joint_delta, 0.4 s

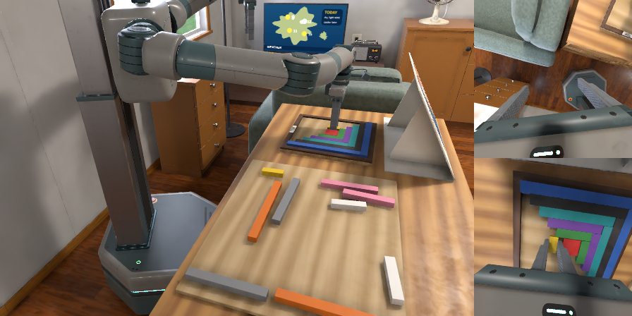R joints 82 17 -90 73 -97 86 83, 701 -69 32, 0 0 -100, -44 -90 0, 21. L joints 107 68 -79 125 112 -108 62, 433 361 293, 0 0 -100, 0 -100 0, 128. Torso joints 582. Base. Camera 276 -1203 595, 5 86 -51, 100 -7 -3

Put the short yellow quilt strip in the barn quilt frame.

R500500500500500501500515 B500500500
